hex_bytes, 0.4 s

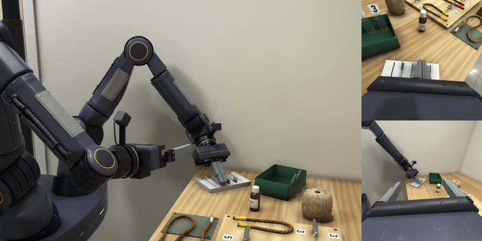R -36 257 856, 56 7 83, 83 -13 -54, 110. L 129 440 1125, 33 64 -69, -90 0 -43, 0. Camera 472, 0 22 98, 100 0 0

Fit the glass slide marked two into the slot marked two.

800800800800800800000804802803800800800DF6
